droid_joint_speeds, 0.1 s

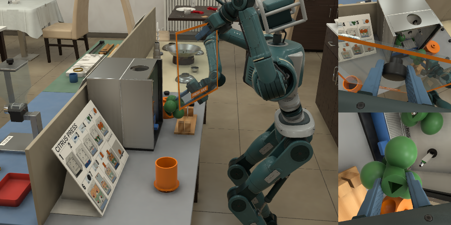R joints 116 -11 -118 106 -122 78 37, 453 89 930, 80 -1 -60, 60 0 80, 37. L joints 150 75 -82 91 -65 105 3, 343 388 1325, 65 -36 -67, -48 -88 -1, 35. Torso joints 330. Base. Camera 257 1854 1685, 13 -90 -41, -99 -14 -1

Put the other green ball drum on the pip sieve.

[-0.38, -0.18, -0.40, 0.20, -1.05, 0.90, 0.62, 1.00, 0.00, 0.00, 0.00, -0.01, 0.00, 0.00, 0.00, 1.00, -0.002, 0.000, 0.000, 0.00]
